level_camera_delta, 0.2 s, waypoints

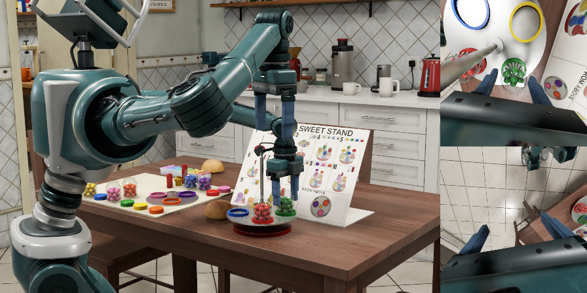R 105 205 1289, -1 100 0, -37 0 93, 110. L 177 486 1772, 1 100 0, 74 -1 68, 64. Base. Camera 575, 0 18 98, 100 2 0

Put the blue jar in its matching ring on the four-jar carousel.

R500500500500500499500 L500476501 B500500500
